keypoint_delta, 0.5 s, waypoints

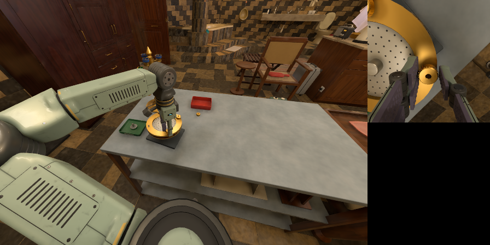R -68 404 373, 0 100 0, 44 0 -90, 28. Base. Head -3 44. Camera 525, 0 69 72, 100 0 0

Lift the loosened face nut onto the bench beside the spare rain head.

R500500500508500508491500491 B500500500 E500500
